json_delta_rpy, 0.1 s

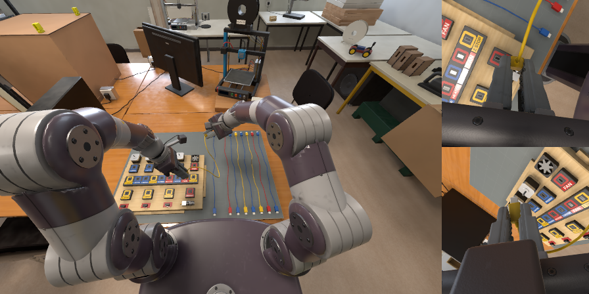R 503 39 243, 27 57 -77, -67 -46 -58, 14. L 315 132 223, -4 -41 -91, -94 -28 17, 14. Base. Camera 17 -2 762, 62 -2 -79, -3 -100 0

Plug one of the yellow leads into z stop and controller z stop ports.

{"right": {"position": {"x": -14.4, "y": 3.9, "z": -2.1}, "rotation": {"roll": -0.4, "pitch": 2.0, "yaw": -3.1}, "grip": 0.00}, "left": {"position": {"x": -2.4, "y": 10.3, "z": -0.2}, "rotation": {"roll": -0.2, "pitch": -1.9, "yaw": -1.6}, "grip": 0.00}}
